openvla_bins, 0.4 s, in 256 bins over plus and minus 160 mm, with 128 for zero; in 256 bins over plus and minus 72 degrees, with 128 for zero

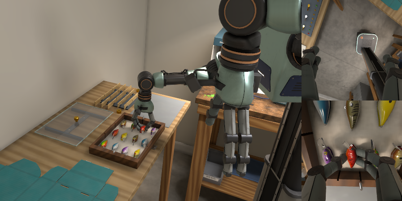R -37 124 1359, -7 88 46, -95 -19 23, 16, tips 0 -17 145, 12 16 146, -12 15 146. L 129 73 534, -6 88 46, -9 -47 88, 126, tips 0 75 145, 12 -74 147, -12 -74 147. Base. Camera 763, 7 -88 -46

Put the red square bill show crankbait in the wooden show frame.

128 128 128 128 128 128 46 128 122 129 128 133 129 128 133 129 128 128 128 128 128 128 255 128 128 128 128 128 128 128 128 128 128 128 128
